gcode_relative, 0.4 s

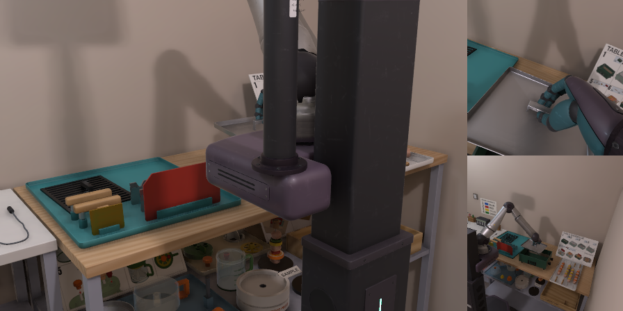R 503 -268 185, 12 31 -94, 99 -12 8, 9, tips 15 35 124, 24 58 126, 6 59 125, -10 43 56, -22 41 51. Base. Camera -650 666 520, 78 -56 -29, -59 -81 -1

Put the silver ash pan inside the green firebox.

G91 G1 X-35.1 Y-43.1 Z-16.5 A-0.7 B-9.0 C7.3 S0.0
